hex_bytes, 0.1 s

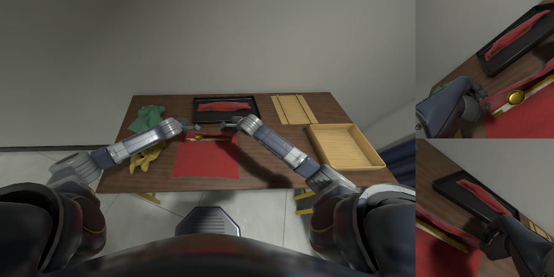R 138 624 446, -5 100 2, 0 -2 100, 0, tips 15 43 122, 21 56 124, 4 57 124, -12 53 121, -28 56 110. L -120 628 436, 6 100 3, 0 3 -100, 0, tips 16 -43 122, 21 -56 124, 4 -58 124, -12 -54 122, -28 -56 110. Base. Head 0 57. Camera 674, 0 84 54, 100 0 0

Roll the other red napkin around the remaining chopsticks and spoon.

8047B17E07E68007FFFFF8008008008008008008008008008008008008008008008018357E18187FF800FFF800800800800800800800800800800800800800800800800800800800800
